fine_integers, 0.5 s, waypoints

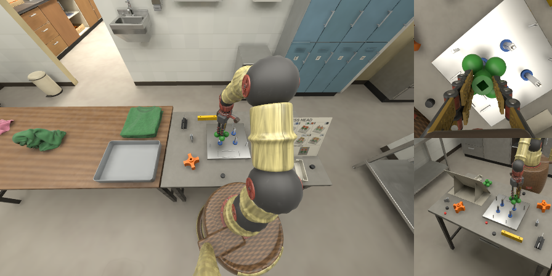R 518 -137 987, 0 0 -100, 56 -83 0, 33. Base. Camera 42 164 1740, 51 -20 -84, -37 -93 0
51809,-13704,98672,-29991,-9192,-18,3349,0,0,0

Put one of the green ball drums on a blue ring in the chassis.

51917,-13634,96065,-29985,-9190,-10,2443,1,5,1
